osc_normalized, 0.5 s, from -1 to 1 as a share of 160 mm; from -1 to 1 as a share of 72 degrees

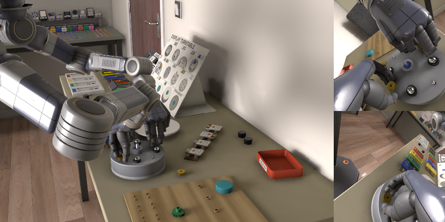R 374 -36 65, 0 -1 -100, -40 92 -1, 24, tips 14 28 124, 23 67 125, 6 66 125, -10 42 56, -22 42 51. L 474 51 65, 0 1 -100, -31 95 1, 25, tips 15 -27 124, 24 -68 125, 6 -66 125, -10 -43 56, -22 -42 51. Base. Camera 344 -1062 596, 15 92 -36, 99 -17 -2

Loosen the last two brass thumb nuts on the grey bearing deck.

[-0.007, -0.008, -0.003, -0.007, 0.000, -0.622, 0.46, 0.000, 0.000, 0.000, 0.005, 0.007, -0.005, 0.000, 0.000, 0.000, 0.001, -0.019, 0.025, 0.001, -0.006, 0.032, 0.006, -0.012, -0.002, -0.001, 0.002, -0.621, 0.45, 0.000, 0.000, 0.000, -0.001, 0.009, 0.000, 0.000, -0.006, 0.000, 0.002, 0.027, 0.035, 0.001, 0.004, 0.034, 0.000, 0.000, 0.000]
